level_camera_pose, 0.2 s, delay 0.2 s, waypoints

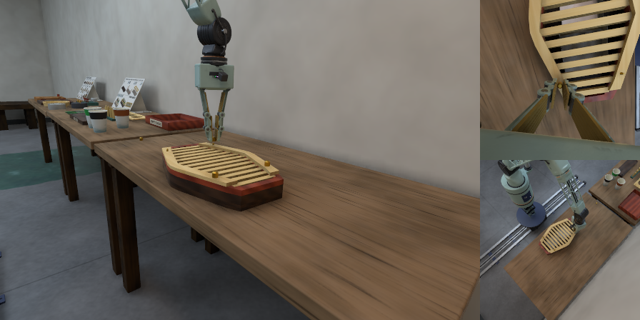R -88 203 982, 0 100 0, -94 0 -35, 14. Camera 307, 1 29 96, 100 -4 0
R478551496500600500406500465014

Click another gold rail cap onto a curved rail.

R478556496500600500406500465001
